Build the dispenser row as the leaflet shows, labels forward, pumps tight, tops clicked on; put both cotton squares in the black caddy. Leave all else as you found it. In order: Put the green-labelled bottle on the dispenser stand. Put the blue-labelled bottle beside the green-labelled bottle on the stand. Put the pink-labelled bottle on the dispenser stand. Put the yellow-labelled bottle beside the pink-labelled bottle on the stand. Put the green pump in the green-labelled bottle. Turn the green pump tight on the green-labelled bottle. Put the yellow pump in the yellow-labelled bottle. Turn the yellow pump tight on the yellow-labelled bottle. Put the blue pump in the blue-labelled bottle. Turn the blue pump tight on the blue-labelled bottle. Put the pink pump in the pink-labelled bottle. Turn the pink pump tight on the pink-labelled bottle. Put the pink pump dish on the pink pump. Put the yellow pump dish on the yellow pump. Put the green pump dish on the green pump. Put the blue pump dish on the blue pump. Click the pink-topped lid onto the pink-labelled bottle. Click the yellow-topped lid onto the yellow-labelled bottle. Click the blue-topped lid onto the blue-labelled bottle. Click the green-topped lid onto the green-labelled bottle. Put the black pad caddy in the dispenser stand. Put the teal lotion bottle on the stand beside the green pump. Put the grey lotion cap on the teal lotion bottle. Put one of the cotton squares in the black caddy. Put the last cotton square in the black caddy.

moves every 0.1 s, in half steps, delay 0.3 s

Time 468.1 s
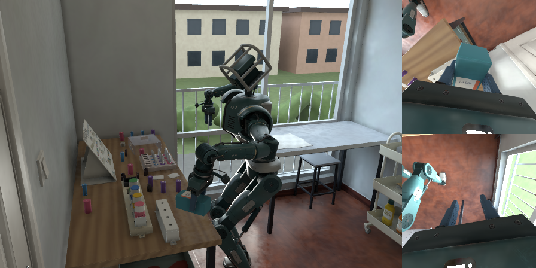C519 R509675817500600500451500587050e582600819 L503664518485599507456500410054e571619560

B504474579
B504475576
B503476573
L500498500 B503477570
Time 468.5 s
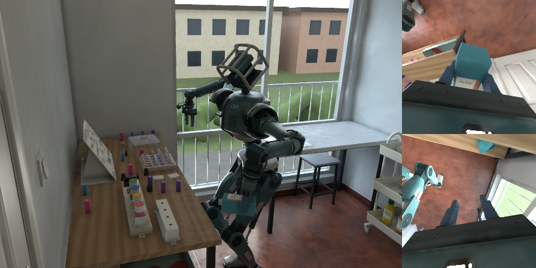C519 R477675809500600500431500573050e546600829 L545664518483599503479500402054e600619575

B503479565
B503480560
B502482554
B502484549
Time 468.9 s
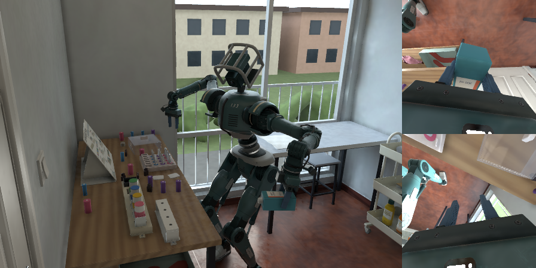C519 R450675795500600500417500555050e514600830 L581664527483599500502500400054e623619594

B502486543
B501488536
B501491529
B501493521
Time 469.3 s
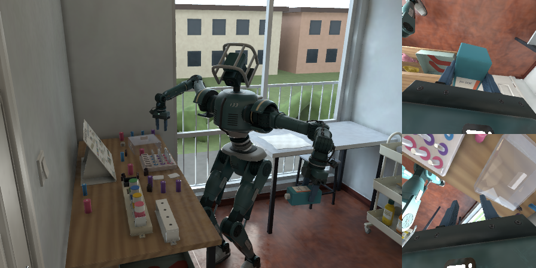C519 R433675781500600500409500541050e489600826 L607664538483599497518500402054e637619612

B501495515
B500498508
hold
hold
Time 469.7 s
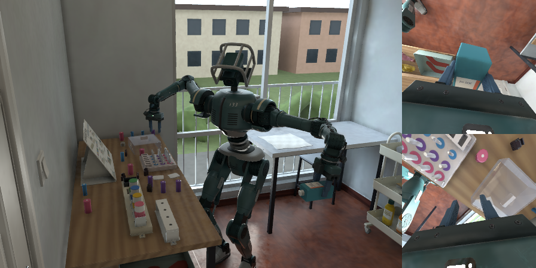C519 R424675772500600500405500532050e477600822 L620664546484599495527500404054e643619623

hold
hold
hold
R501500497500500500524 L497498502
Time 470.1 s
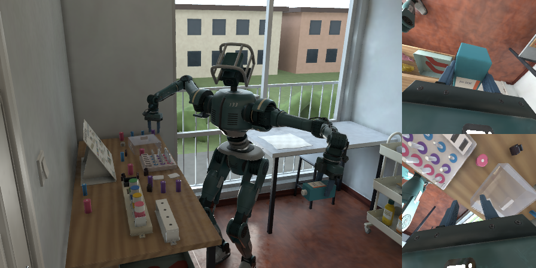C519 R423675771500600500405500531050e475600821 L622664548484599495529500404054e644619624

R505496482499494498500 L483498511501502502500
R513490461498488497500 L464496521503506505500
R522482431496478493500 L439496535504510509500
R529476405495470492500 L417496549505514511500
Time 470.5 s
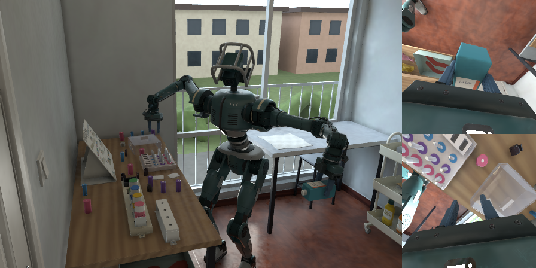C519 R423675770500600500405500531052e475600821 L622664548484599495529500404054e644619624

R535474392493466490500 L402496559506514513500
R537472388493466490500e415536460 L393496562505516516500
R536472386492464491500e408548450 L390496562506516517500
R535472385490464492500 L390498562506516517500
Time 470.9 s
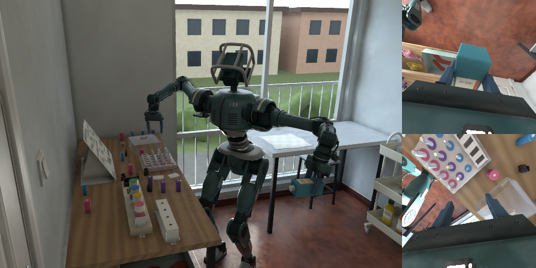C519 R428671756504600498401504516074e467602818 L609664555478598499522504402054e646619626

R536472383490464492500 L389498565506518517500
R536472386489466490500 L391496563505516518500
R535470385487466492500 L393496560504514517500
R536470383487466492500 L396496560504514517500
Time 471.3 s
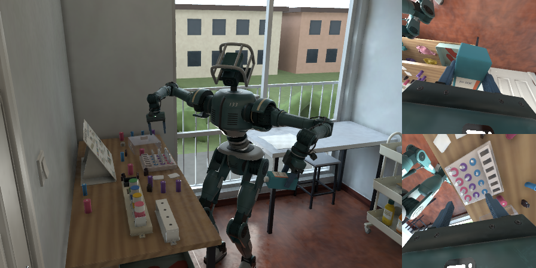C519 R436665731512599494401511488074e447612807 L586663568467594506509510401054e646619627

R535472389488466493500 L393496560502516518500
R534472394487468494500 L392494561503516519500
R534472390485468495500 L389494565503516519500e465506468
R536472386484466494500e478512378 L388496563503514519500e460506471
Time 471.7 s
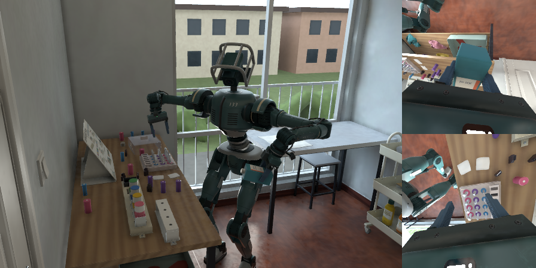C519 R444658706520598491409515462074e429623784 L563663582458590513497513401054e643620624

R536472386484466494500 L395496559500512519500e456508469
R536470383482466495500 L399496558500514519500e450510468
R536470383482466495500 L396494560501514521500
R535470385482468495500 L392494561501512521500
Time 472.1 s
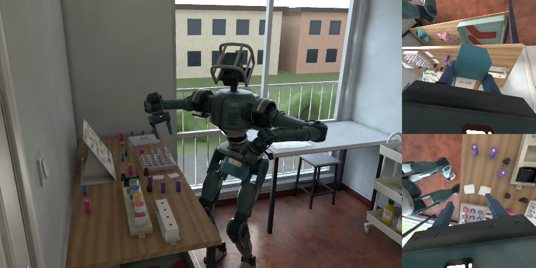C519 R451652682527595487422514439074e422628757 L539663595448583520483514402054e635622617

R533470388481470496500 L390494562499512520500
R531472394482472498500 L390494562500512522500
R525480417484478498500 L388496563500512522500
R516488444490486499500 L391496559500512522500
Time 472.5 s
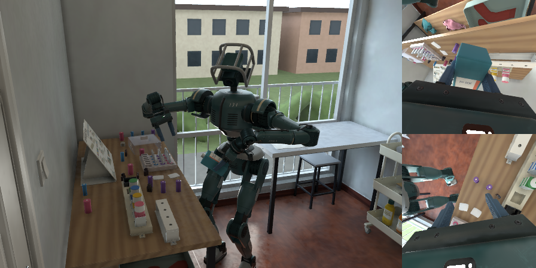C519 R459645657535592484441509420074e424628731 L516662609439575527472511405054e623625610

R506492470493494500500 L395494559499510520500e416516485
R502496489 L407494551499508520500e421514492
L430494538498506516500e438514497
R500500500500500500500 L453498526498504511500e457510499
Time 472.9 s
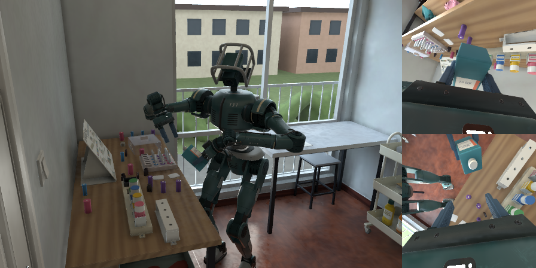C519 R465641640540590482455502411074e430625714 L496662621433567532463507407054e605630604

L476496511
R500500500
hold
hold
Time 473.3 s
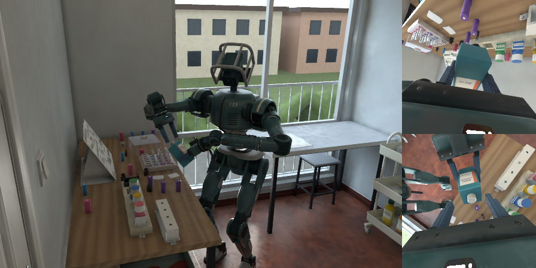C519 R465640637540590481456500410074e431625713 L477661632427558536457501410054e592633603

hold
R503504498
R506510494
R508518490500498500500
R511526488
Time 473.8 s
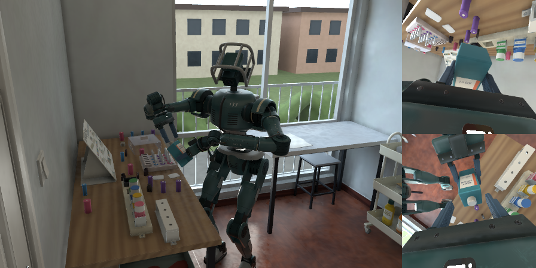C519 R465640637540590481456500410074e431625713 L476661632426558536457500410054e591633603

R513530491
R515530493
R515530493
R513528494
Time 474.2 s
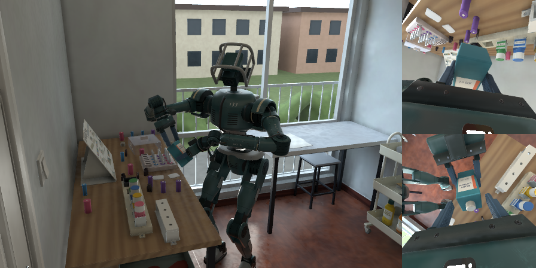C519 R467645635540590481457500410074e431627712 L476661632426558536457500410054e591633603

R509522496
R506514498
R504506500
hold
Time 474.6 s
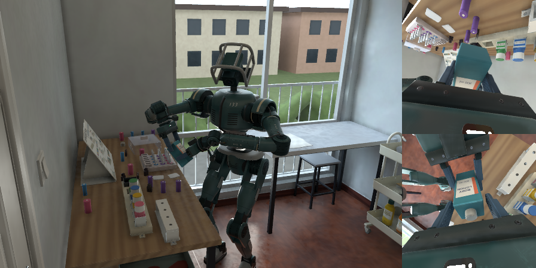C519 R470651633540590481457500410074e432630712 L476661632426558536457500410054e591633603

R500500500
hold
R500500500501500502464
hold
hold
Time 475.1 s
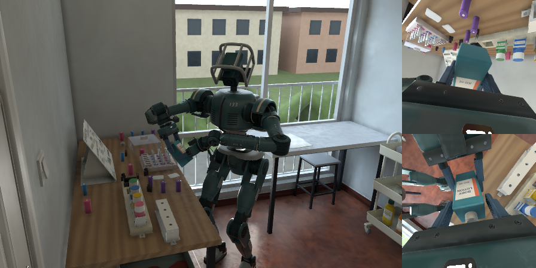C519 R471653633540590481457500410074e432631711 L476661632426558536457500410054e591633603

hold
L499498498501500502500
hold
hold
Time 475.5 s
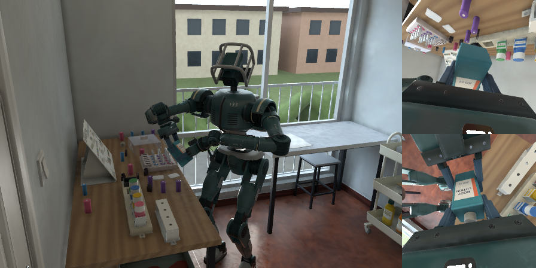C519 R471653633539590482457500410054e432631711 L476661632427558536456500410054e591633603

hold
L500500500500500500516
hold
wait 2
R500496500499500498500
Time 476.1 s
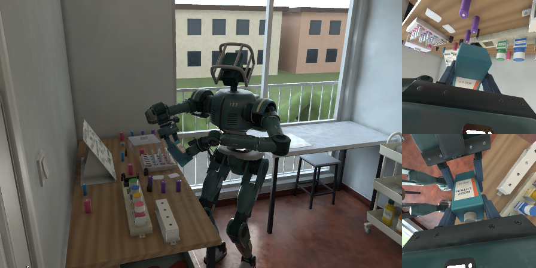C519 R471653633539590481457500410054e432631711 L476661632426558536456500410054e591633603

hold
hold
hold
hold
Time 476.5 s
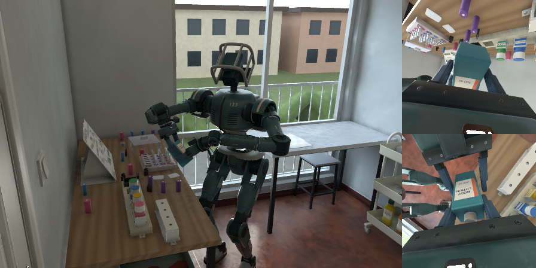C519 R471653633540590482457500410054e433631711 L476661632426557536456500410070e591633603

hold
L502500499
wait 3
L508494497
L517486494
L529476486
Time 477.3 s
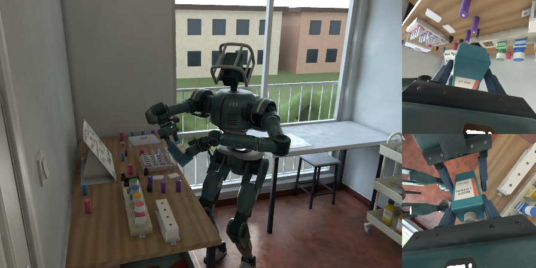C519 R471653633540590482457500410054e432631711 L476661632426557536456500410070e591633603

R498498501 L539470482
R490498499499498503500 L544468479
R476498496499494506500 L548470478496504500500
R445500493498488516500 L551478472481512500500
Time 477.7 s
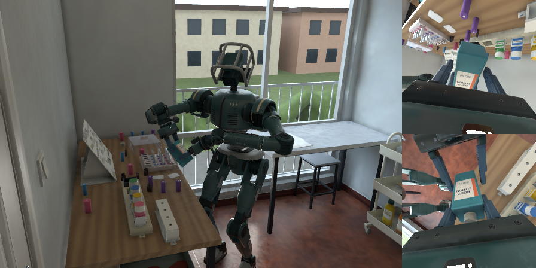C519 R471653633540590482457500410054e432631711 L481657629426558536456500410070e595632603

R414500492495482525500 L556494466463520498500
R391500490495478532500 L563510461446532497500
R380500487496476534500 L565520458436542496500
R374498486498472534500 L564524456435548495500e533478507
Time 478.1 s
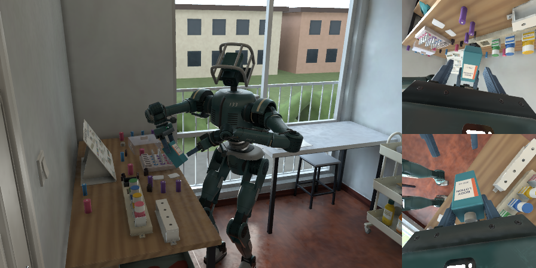C519 R462653632533593483463496407054e432629711 L491652624428561534451491413070e604629604

R371500486500472536500 L563524457437548491500e526480507
R380502487500474536500 L563522457440550489500
R393508489501474535500 L564522459444552487500
R417534489504472536500 L565524458444556484500
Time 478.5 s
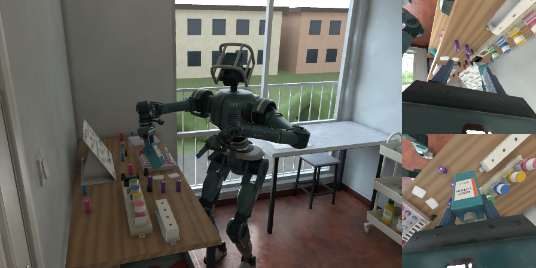C519 R436654629512598485484487402054e432622710 L505656615439576522427459445070e613625606

R439562494507472536500 L569524455444562479500
R467592497508472535500 L569522453447564477500
R486604500509474532500 L569522453450564475500
R497588499507478526500 L566520455454562473500
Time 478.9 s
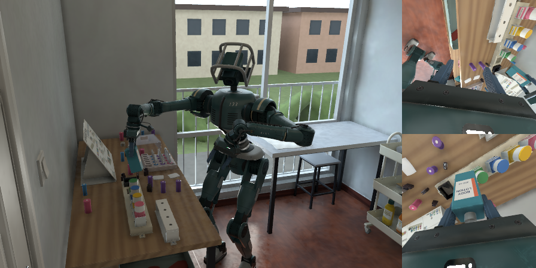C519 R415659627489599488508489401054e434618707 L520661605455589508411455499070e618623607

R500560500505484518500 L564518459460562471500
R501532502 L560518461463560469500
R501512502501498502500 L559518462468556469500
R500502500 L545512471476544475500
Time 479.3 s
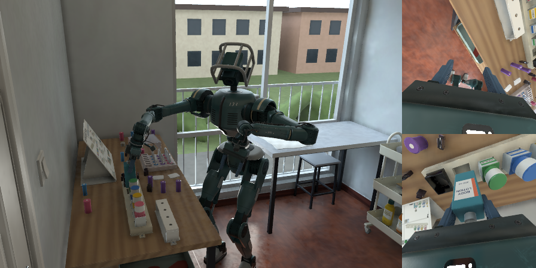C519 R411679627469595490527499404054e434626707 L534666595472596491418481554070e623622610

L530508480486528483500
R501500502 L515504490493514490500
hold
R500498500 L500500500
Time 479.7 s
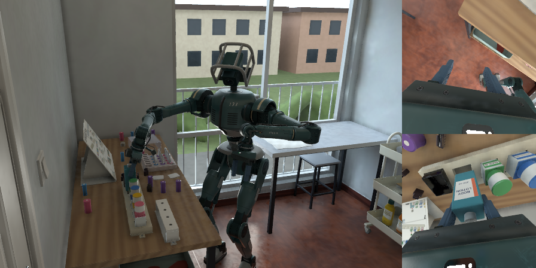C519 R411682627468594490529500404054e434628707 L545669588486597479443510581070e627622612

hold
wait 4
R501496502
hold
R501496502
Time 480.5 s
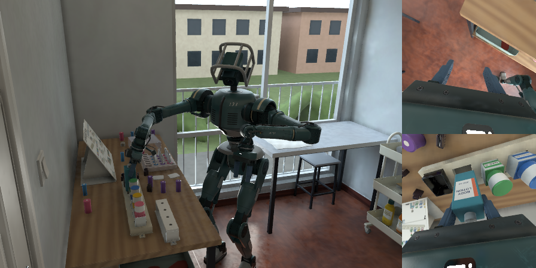C519 R411682627468594490529500404054e435628707 L546670587488597477446513583070e627622612

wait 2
R501498502
R504498502
R506502506
R506506506500498500500
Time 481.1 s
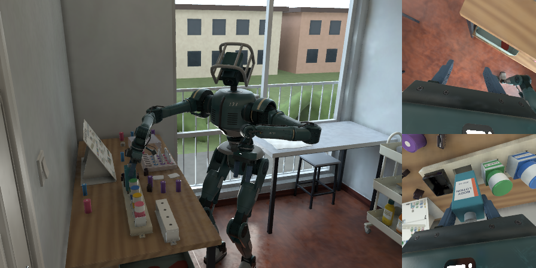C519 R411682627468594490529500404054e434628708 L546670587488597477446513583070e627622612

R503512505
R504516502
R504520502
R503524501
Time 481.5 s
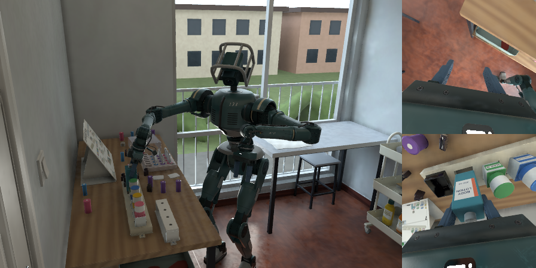C519 R412683628468594490529500404054e434629709 L546669587488597477446513583070e627622612

R500528500
R500526500
R500520500
R502512499
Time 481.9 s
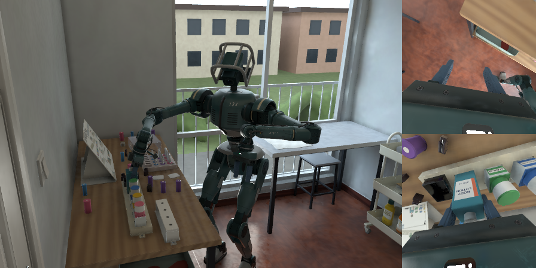C519 R413687629468594490530500404054e434631709 L546669587488597477446513583070e627622612

hold
R500498500
R500498500500500500500
hold
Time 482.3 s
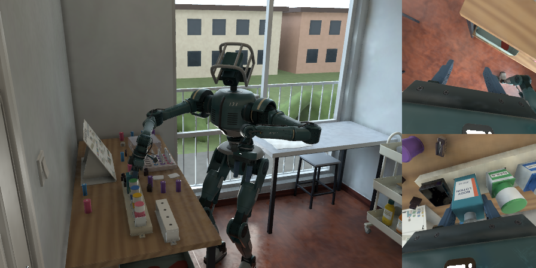C519 R413693629468594490530500404054e435633709 L546669587488597477446513583070e627622612

R500498500500500500510
R500498500500500500508
hold
hold
hold
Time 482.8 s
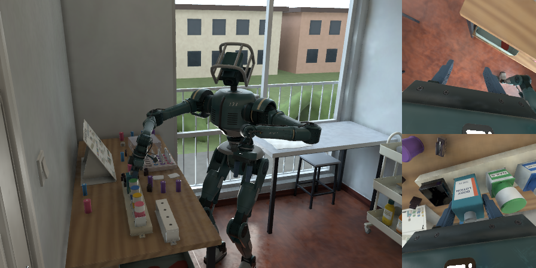C519 R413692629468594490530500405064e435633709 L546669587488597477446513583070e627622612

hold
hold
hold
R498504501
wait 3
R500488500
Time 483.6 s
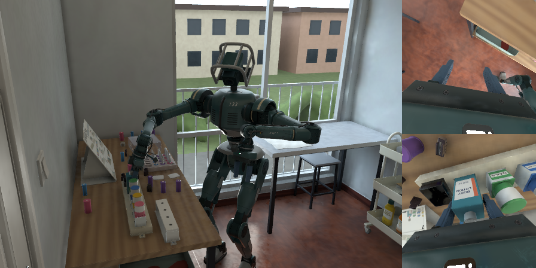C519 R413693629468594490530500405062e435633709 L546669587488597477446513583070e627622612

R500476500
R500458500
R500446500
R500432500500502500500
